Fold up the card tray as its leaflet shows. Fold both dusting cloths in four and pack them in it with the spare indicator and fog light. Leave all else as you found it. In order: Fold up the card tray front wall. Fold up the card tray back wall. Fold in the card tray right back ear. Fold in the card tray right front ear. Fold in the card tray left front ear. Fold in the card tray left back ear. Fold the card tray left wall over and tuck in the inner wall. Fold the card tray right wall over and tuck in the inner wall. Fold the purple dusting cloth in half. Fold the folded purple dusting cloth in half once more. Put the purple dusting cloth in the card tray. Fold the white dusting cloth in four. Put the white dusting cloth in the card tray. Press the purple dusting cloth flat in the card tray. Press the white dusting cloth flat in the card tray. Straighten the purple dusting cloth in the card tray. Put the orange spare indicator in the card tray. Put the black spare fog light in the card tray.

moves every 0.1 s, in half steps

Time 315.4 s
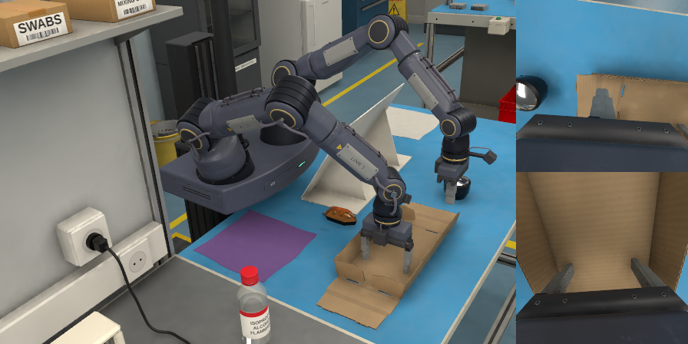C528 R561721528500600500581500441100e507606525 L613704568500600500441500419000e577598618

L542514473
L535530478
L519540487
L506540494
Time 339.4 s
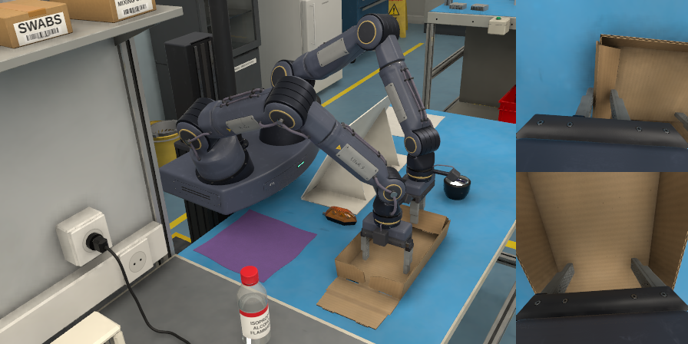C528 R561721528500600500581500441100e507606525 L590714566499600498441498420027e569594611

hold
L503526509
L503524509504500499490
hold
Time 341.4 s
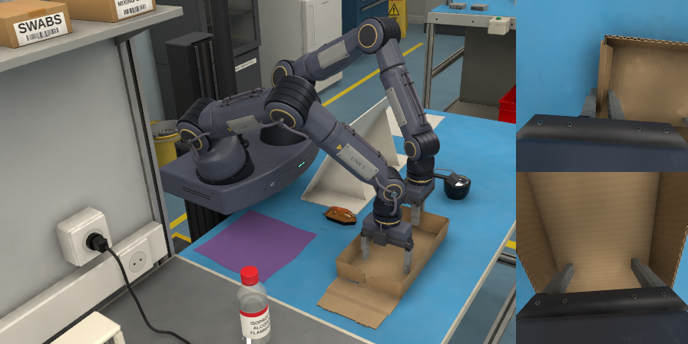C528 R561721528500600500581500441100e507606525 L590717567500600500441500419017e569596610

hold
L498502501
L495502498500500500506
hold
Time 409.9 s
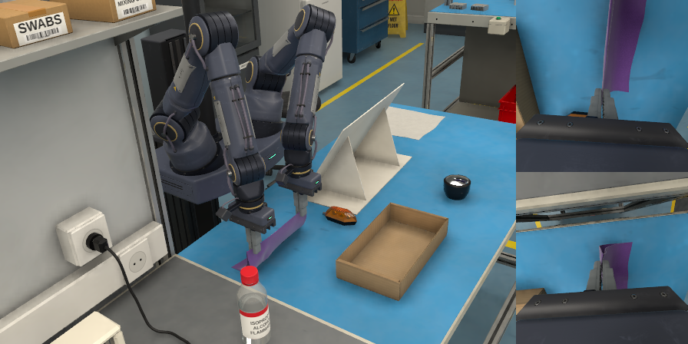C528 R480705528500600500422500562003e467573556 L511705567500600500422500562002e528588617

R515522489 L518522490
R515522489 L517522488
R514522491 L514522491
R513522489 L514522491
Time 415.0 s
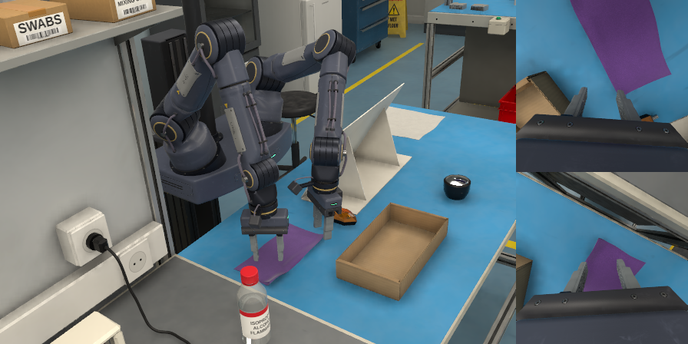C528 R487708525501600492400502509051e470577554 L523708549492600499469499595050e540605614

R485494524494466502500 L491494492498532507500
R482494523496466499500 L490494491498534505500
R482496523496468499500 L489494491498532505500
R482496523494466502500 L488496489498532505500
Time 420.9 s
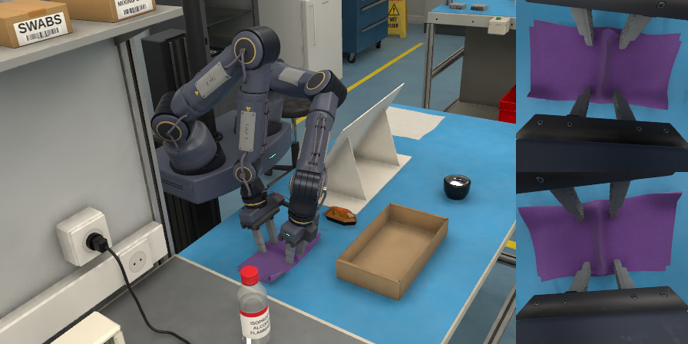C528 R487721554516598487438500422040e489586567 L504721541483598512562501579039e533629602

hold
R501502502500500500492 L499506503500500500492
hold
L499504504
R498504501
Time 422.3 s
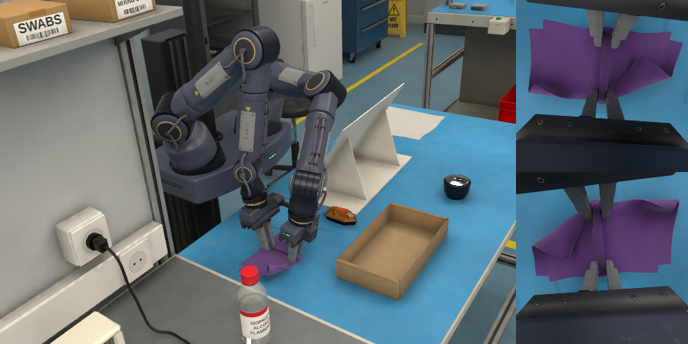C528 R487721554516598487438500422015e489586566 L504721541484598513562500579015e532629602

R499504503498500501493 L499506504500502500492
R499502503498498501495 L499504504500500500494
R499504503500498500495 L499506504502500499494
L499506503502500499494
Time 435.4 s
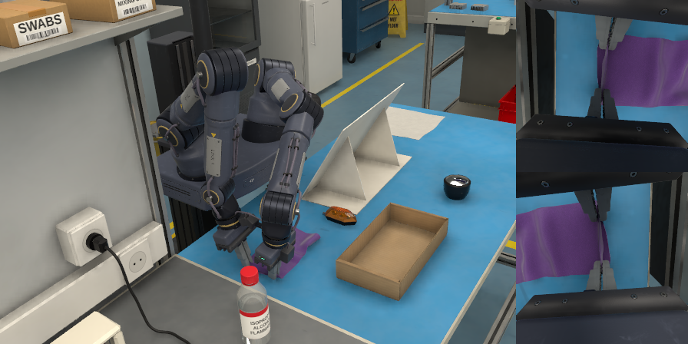C528 R473721536523597496441511420003e472587530 L490721524489597520559489580003e515636583

hold
R501498504500500500500 L503500508500500500500
R501494502498500501500 L503496508
R501484504 L503486508498500501500
R501474504497500503500 L503474508497500503500
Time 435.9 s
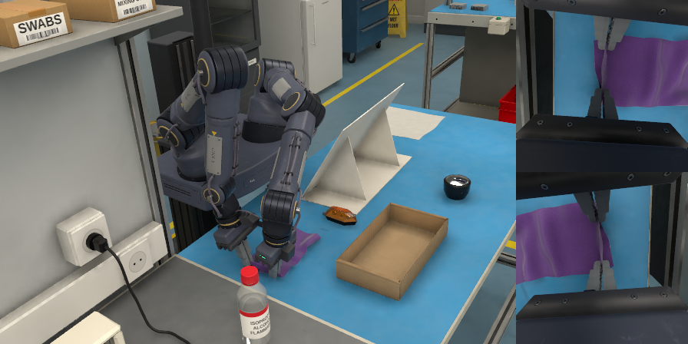C528 R474719537523597496441510420003e472585531 L490720525489597520559490580003e517634583

R502464506495500504500 L503462508495500504500
R504460507495500504500 L504460507495500504500
R507460508494500502500 L505458509
R507462508495500504500 L507460508497500503500
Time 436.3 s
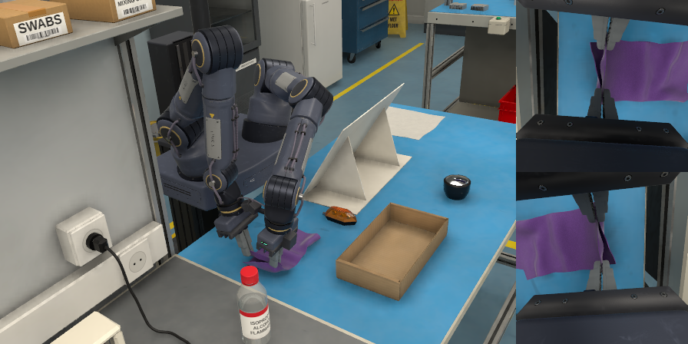C528 R475712537521598492441506420003e469576539 L491712526487598517559494580003e522626585

R510460509 L510460509497500503500
R510460509497500503500 L510460509495500504500
R510460511496500501500 L510460509
R510462511494500502500 L510460511497500503500
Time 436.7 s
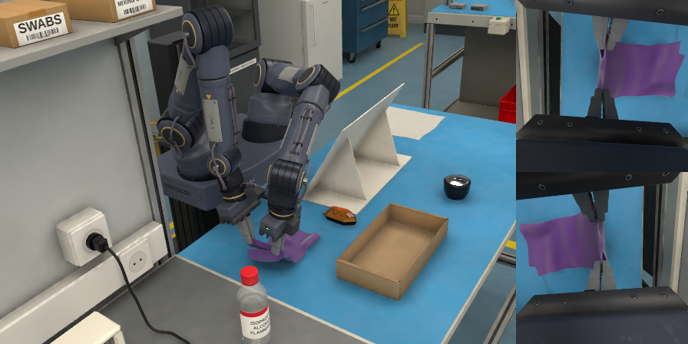C528 R477703539519598490441503419003e464568548 L493704527485598514559497581003e527619588

R510466509497500503500 L508466510497500503500
R509470508497500503500 L509470508
R506478504 L506478506498500501500
R504486505 L504484505
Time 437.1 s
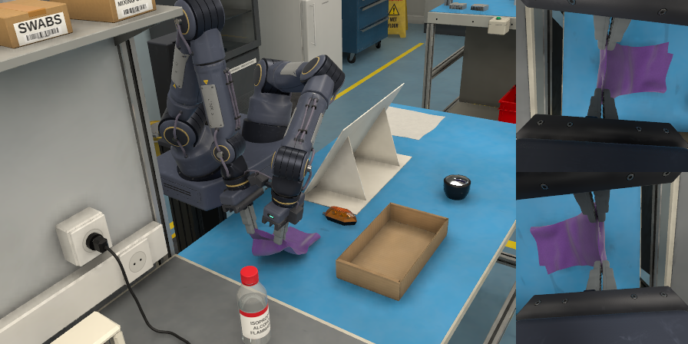C528 R479697540517598488441500420003e460562556 L495698528484598513559499581003e530615591

hold
hold
hold
R499498503
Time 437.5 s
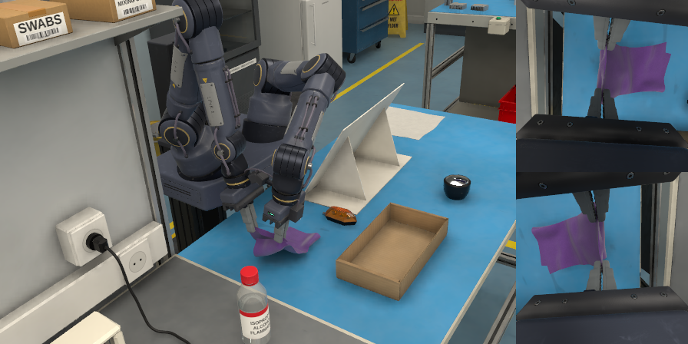C528 R479697540517598488441500420003e459562556 L495697528484598513559499581003e530614591

L499498503498500501500
hold
hold
hold
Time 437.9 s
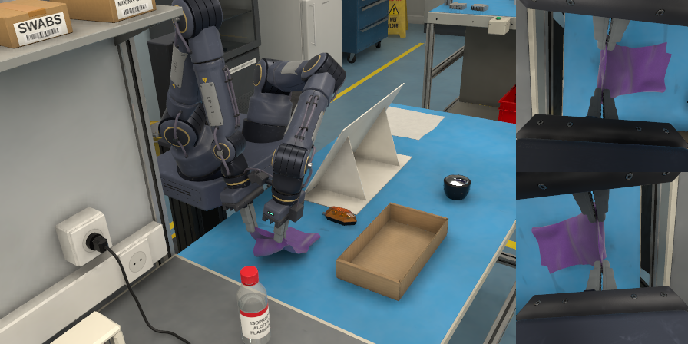C528 R479697540517598488441500420003e459562556 L495697529483598512559500581003e531614591

hold
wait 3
R498504501 L499504503
R496510499 L496512499
R492522496 L492522496502500499500
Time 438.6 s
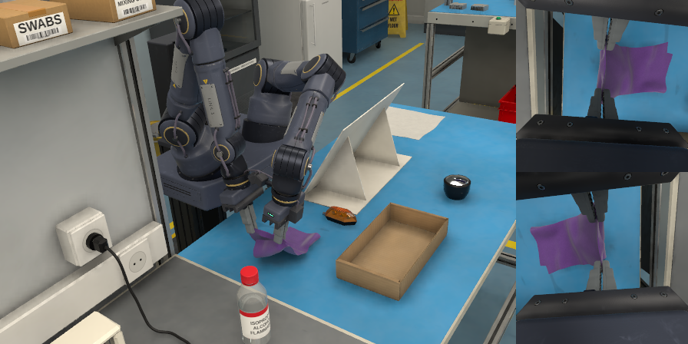C528 R478697540517598488441500420003e460563555 L495697528483598512559500581003e530615591

R490532495502500499500 L490530495
R487536494503500497500 L487538494501500497500
R487536494 L487538494501500497500
R487536494501500497500 L487536494501500497500
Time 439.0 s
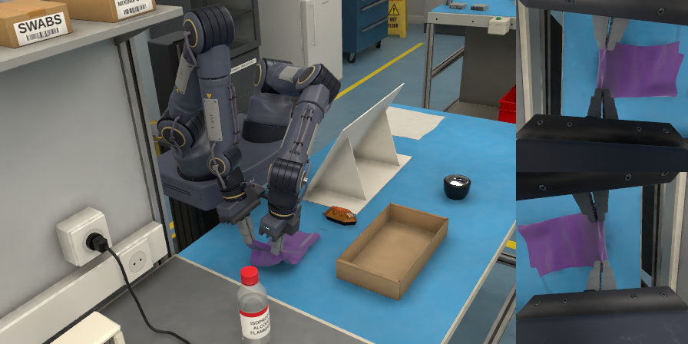C528 R476705538518598490440503420003e466570547 L492706526485598514559498581003e526621588

R487536494 L487536494501500497500
R487536494502500499500 L487536494501500497500
R487536494504500499500 L487536494502500499500
R490526495 L490526497502500499500
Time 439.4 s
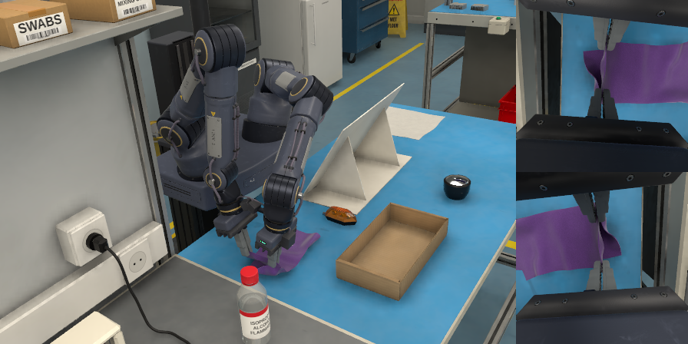C528 R473713537519598491441505420003e471578538 L490713525486598516559496581003e521627585

R493516498 L494516500502500499527
L498506501
hold
hold
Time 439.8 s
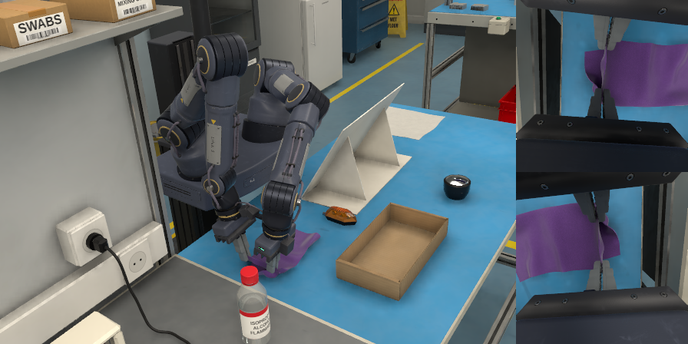C528 R473715536519598492441505420003e472581536 L489716524486598517559495581003e519630584

hold
hold
hold
hold
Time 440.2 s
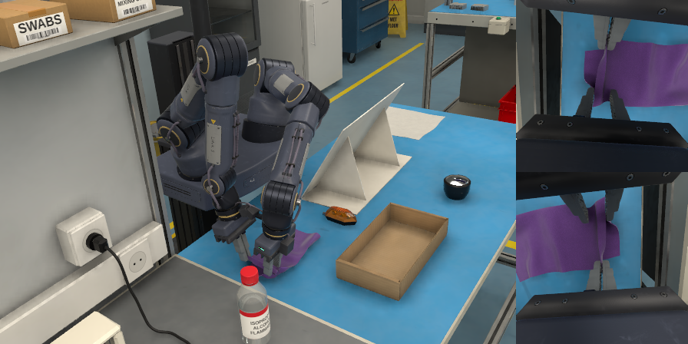C528 R473715536519598492441505420003e472581536 L489716524486598517559495581030e519630584

hold
L501492502
L503482501498500501503
L505468502494500502500
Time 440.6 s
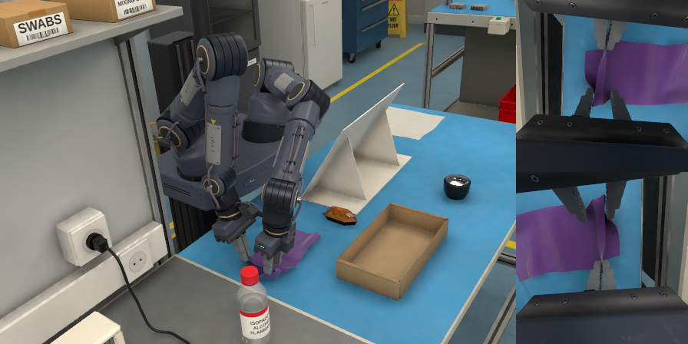C528 R473715536519598492441505420003e472581536 L489714524486598516559496581030e520629584

L510460505493500504504
L521460518494500502500
L529468535494502500500e555460526
L535482547495502498500e557460531
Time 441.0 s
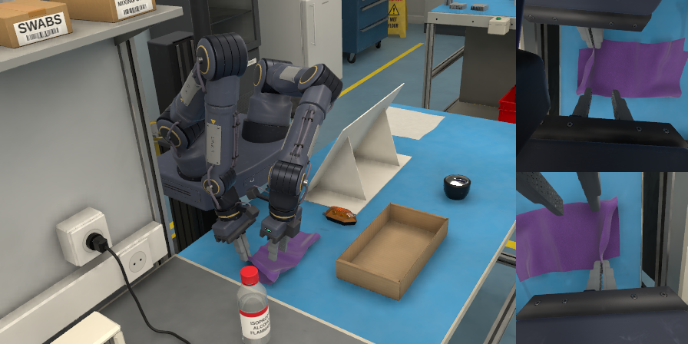C528 R473715536519598492441505420003e472581536 L494706528485598511560500580034e528620589

Re504502501 L537492553496502495500e551462531
L535498554496502495500e542464530
L536498555496502495500
L536500557496502495500
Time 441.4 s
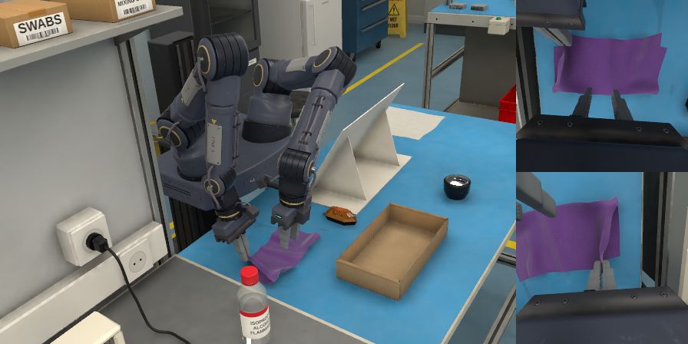C528 R473715536519598492441505420003e472581536 L502706539489599508561500579034e538612596

L536498555496502495503
L530500557496502495500
L523502560496502495500
L505504559496500493500
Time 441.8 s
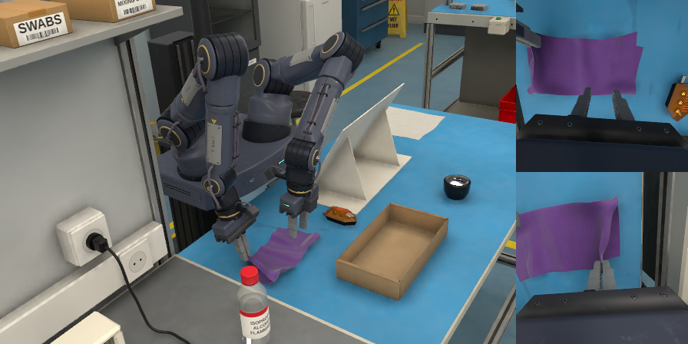C528 R473715536519598492441505420003e472581536 L507707550492600505562501579037e544604603

L491506560496500493500
L474510555496500493500
L465512552496502493500
L462514549496502493500
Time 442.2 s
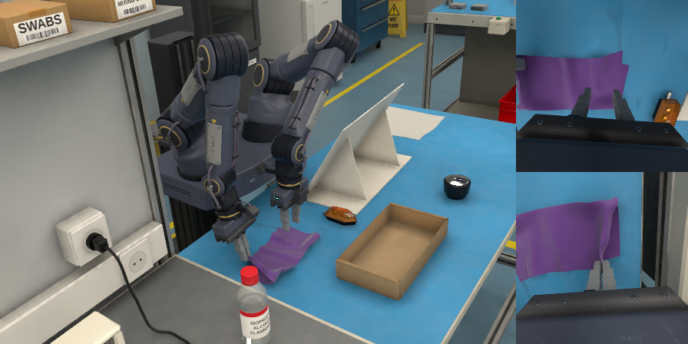C528 R473715536519598492441505420003e472581536 L502709562498600501562500578037e541597605

L462518545496500495500
L465524535
L473528526499500498500
L482524517
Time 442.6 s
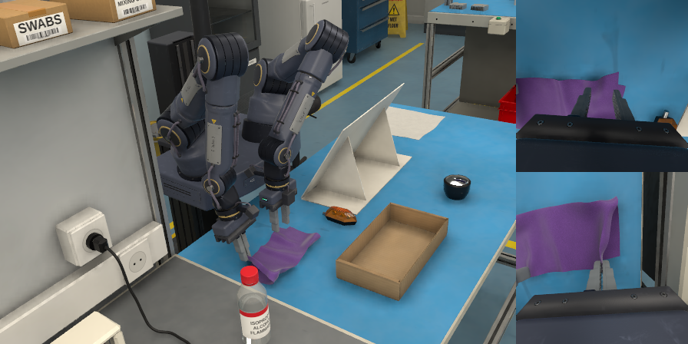C528 R473715536519598492441505420003e472581536 L496715569500600500562500578037e534595602

L489516510
L494506506
hold
hold
hold
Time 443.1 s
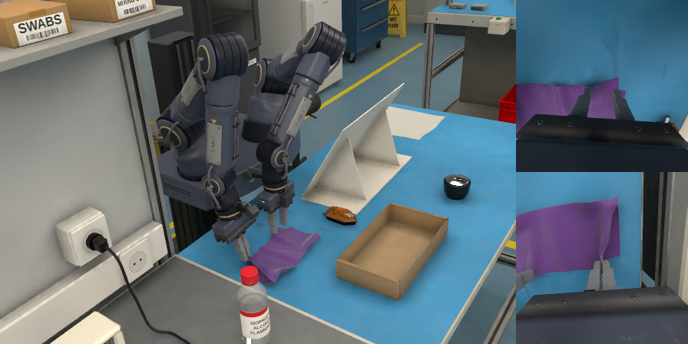C528 R473715536519598492441505420003e472581536 L495716570500600500562500578037e532596600

L501504502
L501508502
L501512504
L501514504
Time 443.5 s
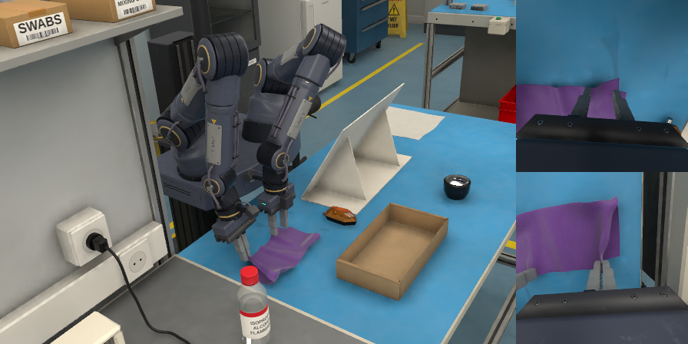C528 R473715536519598492441505420003e472581536 L495718570500600500562500578037e532597599

L501514504
L501508502
L501504502
hold
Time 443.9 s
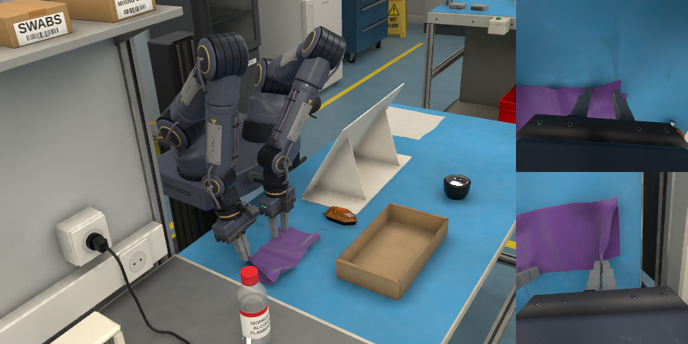C528 R473715536519598492441505420003e472581536 L495720570500600500562500578037e532599598

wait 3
L499502503
L499504503
L499504503
L501504502500500500497
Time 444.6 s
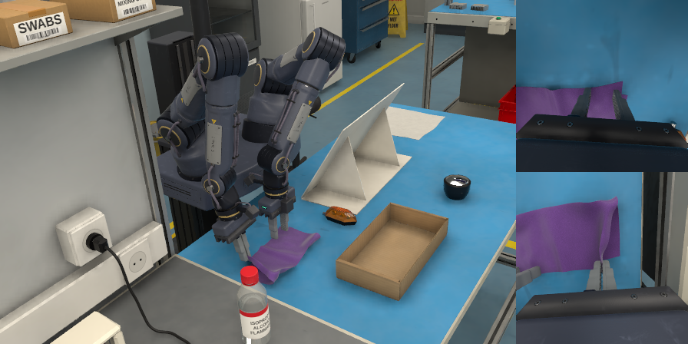C528 R473715536519598492441505420003e472581536 L495721570500600500562500578037e532599598

L501504502
L501506502
L501504502500500500490
hold
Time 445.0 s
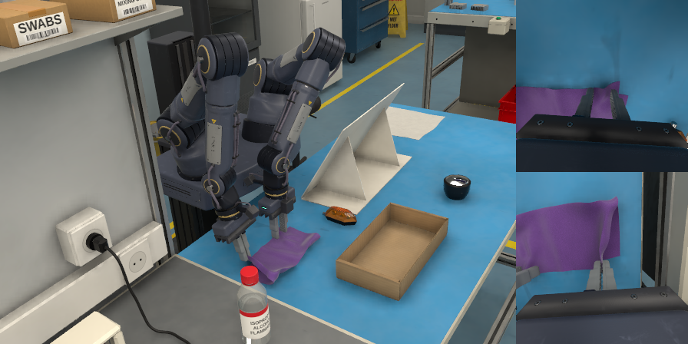C528 R473715536519598492441505420003e472581536 L495721570500600500562500578027e532599598

L501504504500500500509
hold
hold
hold
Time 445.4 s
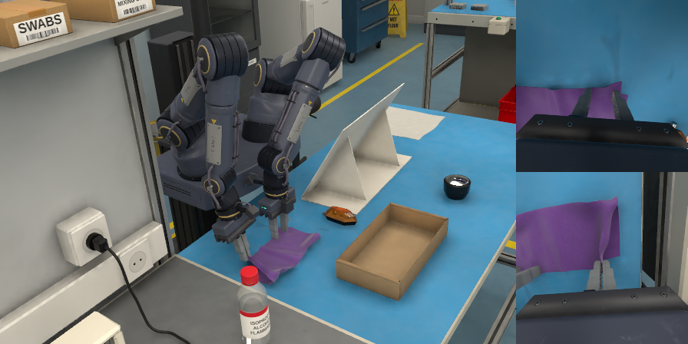C528 R473715536519598492441505420003e472581536 L495721570500600500562500578035e532599598

hold
hold
L499504504500500500493
hold
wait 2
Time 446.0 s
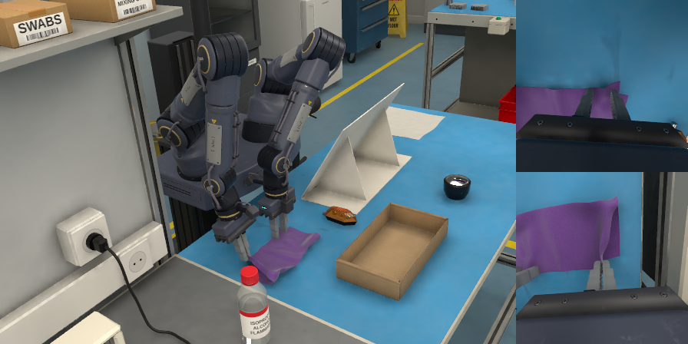C528 R473715536519598492441505420003e472581536 L495721570500600500562500578029e532599598

L501504504500500500493
hold
hold
hold
L501504504500500500490
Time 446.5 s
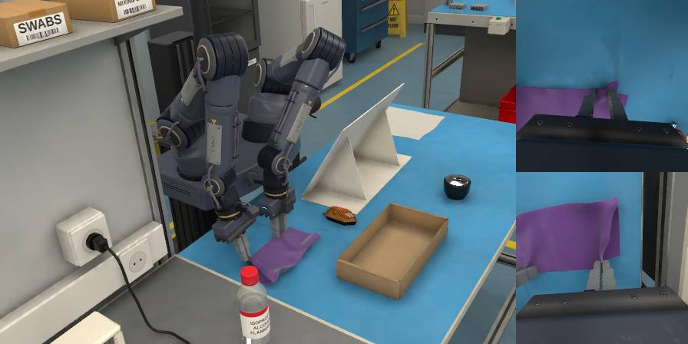C528 R473715536519598492441505420003e472581536 L495721570500600500562500578016e532599598

L501504504500500500490
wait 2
L499504504500500500493
L499504504500500500493
L501504504502500499493
hold
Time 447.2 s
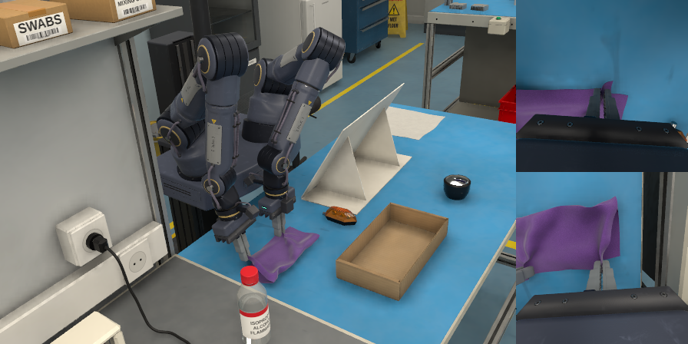C528 R473715536519598492441505420003e472581536 L495721570500600500562500578004e531599598

hold
hold
hold
hold
hold
hold
hold
L499506504
hold
L501504504
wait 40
R500496500498500501500 L501502504
R502492499496502501500 L501496504
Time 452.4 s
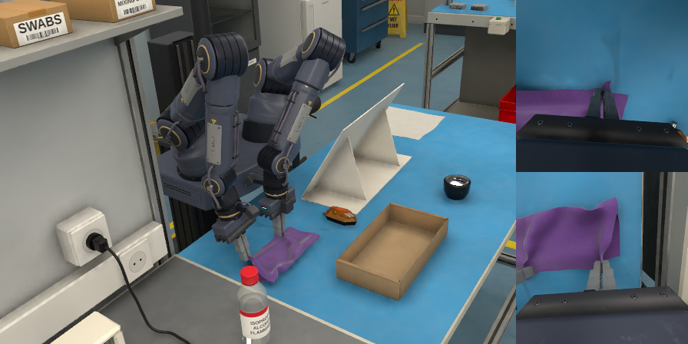C528 R473715536519598492441505420003e472581536 L495721569500600500562500578004e532599598

R504484499495504504500 L503486503
R505476496493506504500 L503474503
R511472494495504504500 L504466501
R512472492 L508462497
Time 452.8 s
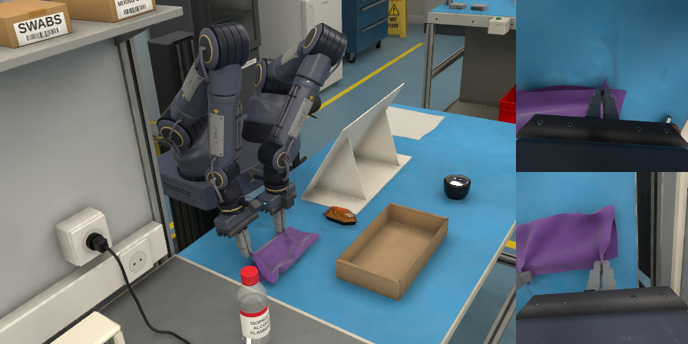C528 R474712535517598488438501421003e473576542 L495717569500600500562500578004e533596600

R515472489499500504500 L513464494
R515472489 L516466492
R515472489501502502500 L520468489
R515472489501502502500 L520466489
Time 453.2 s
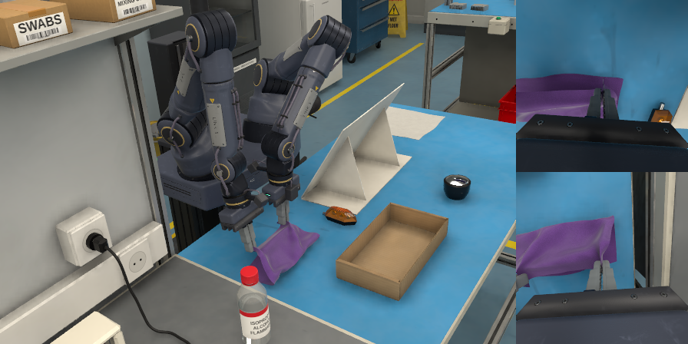C528 R477705532515598488438500422003e465570545 L499709567500600500562500578004e537593605

R516474486501500504500 L518468490
R521476487 L520470489
R520478485503500503500 L523472486
R520482485 L524474483
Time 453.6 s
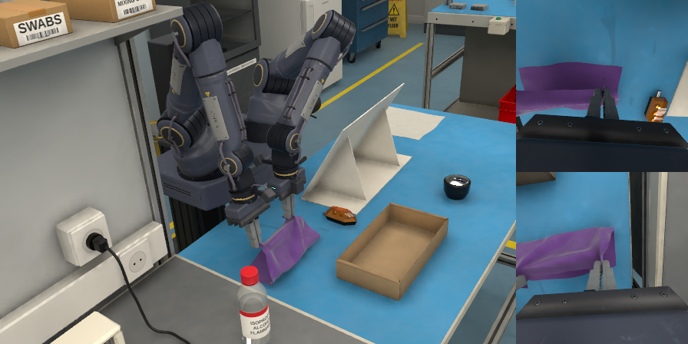C528 R481701529513599489438500422003e458567546 L502703564500600500562500578004e540591608

R523484482501500504500 L526476483
R524486483501500504500 L526480483
R524486483503500503500 L527482480
R521488482503500503500 L527484480
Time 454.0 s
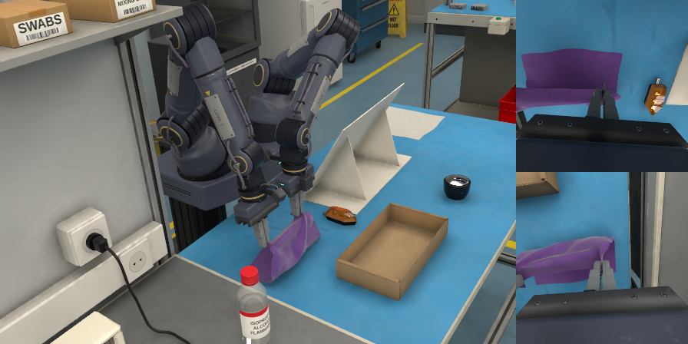C528 R487698525510599492438500421003e455567545 L509699560500600500562500578004e543591610

R523488482501500504500 L529484480
R524488483501500504500 L530484481
R523488486501500504500 L526486483
R519490487 L520486485
